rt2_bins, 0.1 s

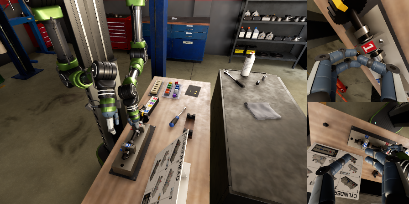R 448 -222 1109, 0 0 -100, -82 57 0, 35, tips 0 -27 146, 12 25 147, -12 25 147. L 334 -61 920, -28 5 -96, 95 -14 -28, 0, tips 0 7 128, 12 -11 133, -12 1 126. Base. Camera 907 -401 1599, -59 52 -62, 68 73 -2

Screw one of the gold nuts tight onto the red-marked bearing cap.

0 128 128 128 128 128 128 185 128 128 128 128 128 128 128 128 128 128 128 128 128 128 118 255 128 128 128 128 128 128 128 128 128 128 128 128
